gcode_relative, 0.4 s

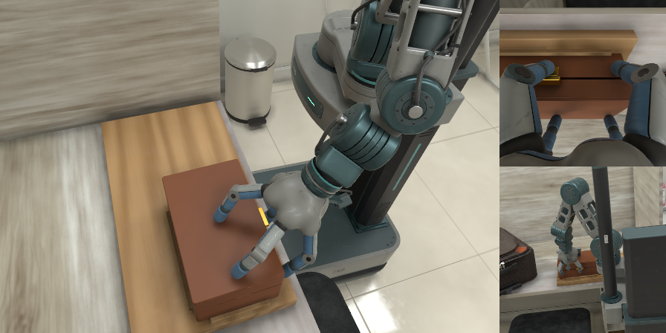R 385 373 109, 56 3 -83, 55 74 39, 125, tips 0 -72 158, 72 0 157, 0 72 157, -72 0 157. Base. Camera 503 662 698, -21 -59 -78, -96 27 5

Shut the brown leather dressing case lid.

G91 G1 X-1.2 Y0.2 Z-5.9 A0.1 B-2.3 C-0.1 S124.7
